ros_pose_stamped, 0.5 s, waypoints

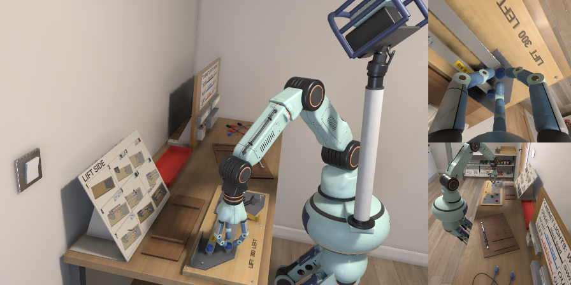R 326 422 65, -3 -6 -100, -33 94 -4, 23, tips 0 -19 146, 17 10 147, -17 10 146. Base. Camera 247 1396 784, 15 -91 -38, -98 -20 9
pose: {position: {x: 0.3257, y: 0.4218, z: 0.0647}, orientation: {x: 0.165, y: -0.986, z: 0.025, w: 0.020}}
gripper: {position: 0.0232}
thumb: {thumb_x: 0.0000, thumb_y: -0.0193, thumb_z: 0.1465}
index: {index_x: 0.0168, index_y: 0.0100, index_z: 0.1468}
middle: {middle_x: -0.0172, middle_y: 0.0102, middle_z: 0.1465}
base: {forward: 0.0000, left: 0.0000, turn_left: 0.000}

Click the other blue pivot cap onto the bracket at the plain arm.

pose: {position: {x: 0.3248, y: 0.4231, z: 0.0663}, orientation: {x: 0.166, y: -0.986, z: 0.005, w: 0.000}}
gripper: {position: 0.0017}
thumb: {thumb_x: 0.0000, thumb_y: -0.0076, thumb_z: 0.1434}
index: {index_x: 0.0035, index_y: 0.0022, index_z: 0.1419}
middle: {middle_x: -0.0044, middle_y: 0.0027, middle_z: 0.1416}
base: {forward: -0.0001, left: 0.0000, turn_left: 0.000}
